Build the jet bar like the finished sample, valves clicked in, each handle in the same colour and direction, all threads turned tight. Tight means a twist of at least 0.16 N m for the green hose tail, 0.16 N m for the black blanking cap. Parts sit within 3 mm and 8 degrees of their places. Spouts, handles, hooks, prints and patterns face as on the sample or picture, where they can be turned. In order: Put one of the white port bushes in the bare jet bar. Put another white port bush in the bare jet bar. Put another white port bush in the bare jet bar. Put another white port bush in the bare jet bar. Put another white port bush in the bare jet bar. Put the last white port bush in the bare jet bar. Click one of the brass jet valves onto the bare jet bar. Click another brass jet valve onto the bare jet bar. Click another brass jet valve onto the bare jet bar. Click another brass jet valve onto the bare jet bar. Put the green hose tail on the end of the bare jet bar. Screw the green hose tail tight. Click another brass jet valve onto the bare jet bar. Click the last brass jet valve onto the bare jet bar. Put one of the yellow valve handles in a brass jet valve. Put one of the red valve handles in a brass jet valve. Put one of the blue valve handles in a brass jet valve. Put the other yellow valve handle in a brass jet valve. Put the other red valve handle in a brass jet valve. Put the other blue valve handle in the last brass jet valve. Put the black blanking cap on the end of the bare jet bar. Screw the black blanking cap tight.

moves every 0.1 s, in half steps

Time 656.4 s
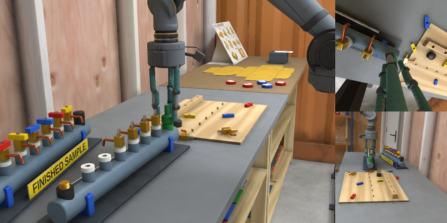C517 R496579507500600501426499568041e544481481

R500500500500464500500
R499500498500492500500
hold
R500500500500500500487
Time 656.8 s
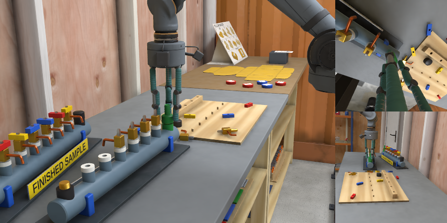C517 R496579507500600501421499561041e544481481

hold
hold
hold
hold
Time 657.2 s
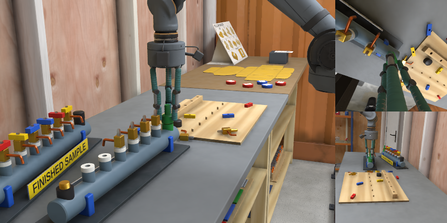C517 R496579507500600500420499561033e544481481

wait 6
R500502500
hold
hold
R500502500500544500500
R500502500500588500500e501504502
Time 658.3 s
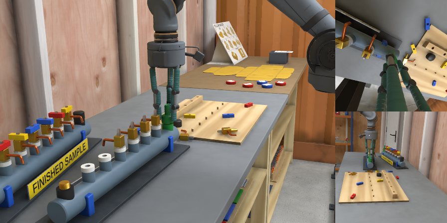C517 R496579507500600501437499577033e544481481

R500502500498602501500
R500500500498602501500
R500500500498602501500
R500500500498604501500
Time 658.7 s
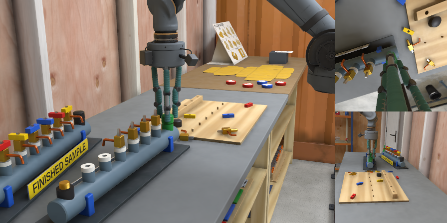C517 R496579507500600500509500600033e544481481

R500500500498604501500
R500500500498602501500
R500500500500602500500
R500500500500604500500
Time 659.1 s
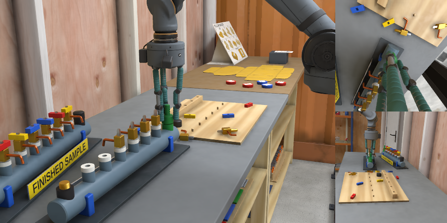C517 R496579507500600500577500564033e543480480

R500500500498604501500
R500500500500602500500
R500500500500602500500
R500500500500604500500
